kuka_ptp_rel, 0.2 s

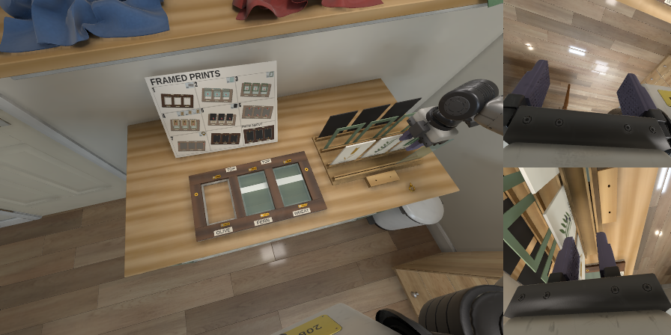R joints 71 96 -85 105 89 -77 -74, 346 -588 1007, -2 0 -100, -99 11 2, 26. L joints 35 131 -11 139 134 -84 29, 220 380 1282, 0 0 -100, 0 -100 0, 94. Torso joints 475. Base. Head -20 66. Camera 216 -20 1521, 38 -14 -91, -34 -94 0

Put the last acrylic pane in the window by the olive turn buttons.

R: PTP_REL {A1 -0.49, A2 2.07, A3 -0.11, A4 -6.51, A5 2.34, A6 1.12, A7 -8.85}
L: PTP_REL {A1 0.00, A2 0.12, A3 0.30, A4 -0.32, A5 0.31, A6 -0.31, A7 -0.17}
SET_torso({t1 -2.5})
